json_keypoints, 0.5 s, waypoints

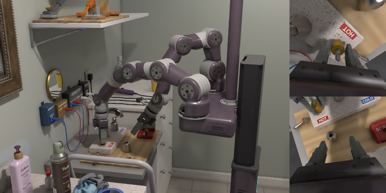R 401 -4 131, 59 -3 -81, -5 -100 0, 62. L 573 53 73, 1 0 -100, -63 77 0, 43. Base. Camera -241 1446 782, 36 -89 -29, -93 -38 -1
{"right": {"points": [330.6, 0.2, 227.8, 402.9, 37.4, 130.4, 398.7, -44.9, 130.7]}, "left": {"points": [572.2, 52.7, 193.1, 553.0, 77.4, 73.1, 592.7, 28.8, 73.2]}, "base": [0.0, 0.0, 0.000]}

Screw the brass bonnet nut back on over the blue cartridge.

{"right": {"points": [330.7, 0.2, 227.7, 403.0, 37.4, 130.3, 398.8, -44.9, 130.7]}, "left": {"points": [571.5, 52.4, 193.1, 564.7, 61.0, 73.1, 579.8, 44.1, 73.2]}, "base": [0.1, 0.0, 0.000]}
